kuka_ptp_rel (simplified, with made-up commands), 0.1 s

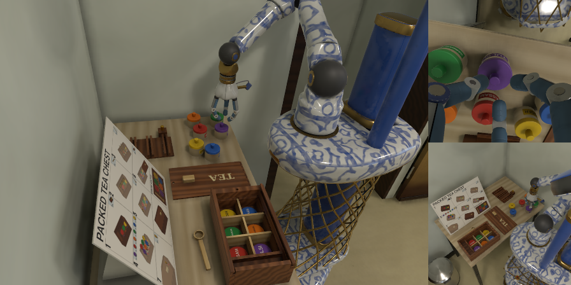R joints -70 -56 -108 132 -73 56 -48, 267 -261 101, 0 1 -100, 51 86 0, 30, tips 0 -23 147, 20 11 147, -20 11 147. Torso joints 570. Base. Camera 738 669 759, -34 -72 -60, -92 39 5

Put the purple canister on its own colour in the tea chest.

PTP_REL {A1 -0.76, A2 -0.65, A3 -1.01, A4 -0.59, A5 -0.79, A6 -0.22, A7 0.19}
GRIP(29.8)
